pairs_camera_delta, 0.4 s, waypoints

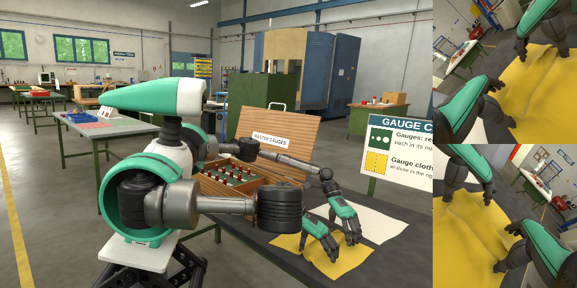R 329 353 894, 5 97 22, 88 6 -48, 85, tips 11 1 126, 21 101 126, 4 101 125, -13 102 122, -28 101 104. L 446 332 987, 1 99 17, -30 -16 94, 84, tips 10 -2 126, 21 -101 126, 4 -101 126, -13 -102 122, -28 -101 104. Base. Camera 573, 3 -97 -25

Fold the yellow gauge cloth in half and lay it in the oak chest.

R: position x=-19 y=-2 z=+23 rotation rx=-0.2 ry=-0.1 rz=-0.2 grip=+10 thumb thumb_x=+6 thumb_y=-14 thumb_z=-3 index index_x=+0 index_y=+0 index_z=+0 middle middle_x=+0 middle_y=+0 middle_z=+0 ring ring_x=+0 ring_y=+0 ring_z=+0 little little_x=+0 little_y=+0 little_z=+0 | L: position x=-13 y=-1 z=+18 rotation rx=-0.4 ry=-0.1 rz=+0.2 grip=+10 thumb thumb_x=+8 thumb_y=+11 thumb_z=-2 index index_x=+0 index_y=+0 index_z=+0 middle middle_x=+0 middle_y=+0 middle_z=+0 ring ring_x=+0 ring_y=+0 ring_z=+0 little little_x=+0 little_y=+1 little_z=+0 | base forward=+0 left=+0 turn_left=+0.0
